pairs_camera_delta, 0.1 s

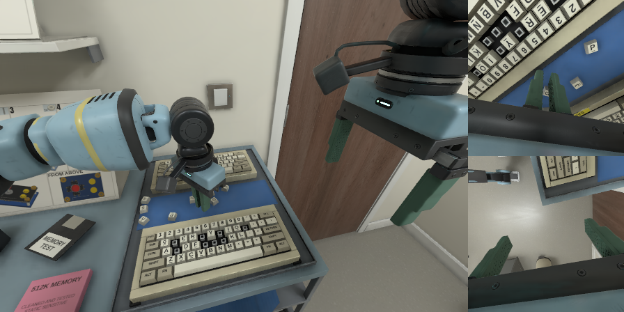R 175 31 252, 0 83 57, -22 -55 80, 110. L -74 112 438, 0 82 57, -78 -36 51, 10. Camera 401, 0 -82 -57

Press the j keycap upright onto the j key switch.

L: position x=-19 y=-8 z=+26 rotation rx=+0.0 ry=+14.8 rz=+10.3 grip=+15
